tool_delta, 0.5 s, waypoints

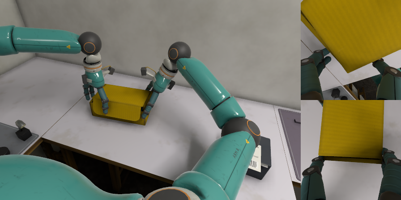R 0 473 583, -42 91 5, 12 0 99, 126, tips 0 -72 146, 12 78 145, -12 78 144. L -192 475 577, -3 100 -4, 67 0 -75, 95, tips 0 54 146, 12 -58 147, -12 -58 146. Base. Camera 537, 1 62 78, 100 -2 0

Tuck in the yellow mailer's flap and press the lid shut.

R500497502501500496491t500528506i500469508m500477508 L502496490500501500501t500500500i500500500m500500500 B500500500
